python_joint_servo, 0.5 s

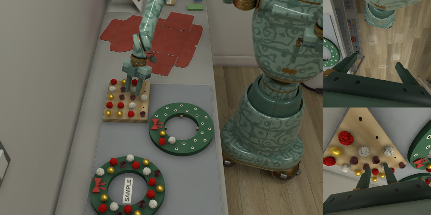R joints 78 95 -91 94 94 -48 32, 441 -611 81, 42 -11 -90, 26 97 0, 37. L joints 132 19 -94 118 150 -100 126, 348 28 311, 0 0 -100, 0 100 0, 110. Torso joints 260. Base. Camera 1392 -209 1105, -65 -19 -74, -28 96 0
right.servo_j([1.367, 1.654, -1.591, 1.640, 1.647, -0.846, 0.556])
right.gripper.move(0.037)
left.servo_j([2.302, 0.336, -1.636, 2.056, 2.611, -1.737, 2.205])
left.gripper.move(0.110)
torso.move(0.260)
base.move(0.000, 0.000, 0.000)

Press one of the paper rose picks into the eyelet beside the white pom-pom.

right.servo_j([1.325, 1.621, -1.626, 1.607, 1.606, -0.757, 0.550])
left.servo_j([2.302, 0.336, -1.636, 2.057, 2.611, -1.737, 2.205])
